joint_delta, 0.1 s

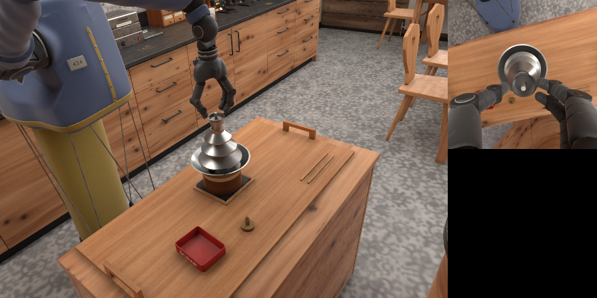R joints 122 17 -113 108 -68 24 115, 697 28 338, 1 0 -100, 43 90 1, 52, tips 0 -38 176, 15 36 178, -15 37 178. Torso joints 717. Base. Camera 1296 -820 863, -47 69 -55, 85 52 -8

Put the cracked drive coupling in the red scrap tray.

R525502503486487531493480t500512500i500488500m500488500 B500500500
